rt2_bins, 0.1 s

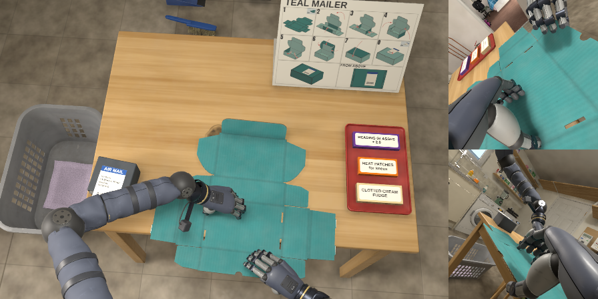R 305 -57 781, 39 58 -71, 40 59 70, 63, tips 16 6 124, 21 84 125, 4 84 125, -12 85 122, -27 86 109. L 470 45 757, 1 -2 -100, 4 100 -2, 79, tips 15 0 124, 21 -94 125, 3 -94 125, -12 -94 122, -27 -92 108. Base. Camera 95 11 2124, 39 3 -92, 5 -100 -1

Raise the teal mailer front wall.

0 134 131 138 131 126 133 123 128 128 128 128 128 128 128 128 128 128 128 128 128 128 128 128 128 128 128 128 128 84 128 128 128 128 128 128 128 128 128 128 128 128 128 128 128 128 128 128
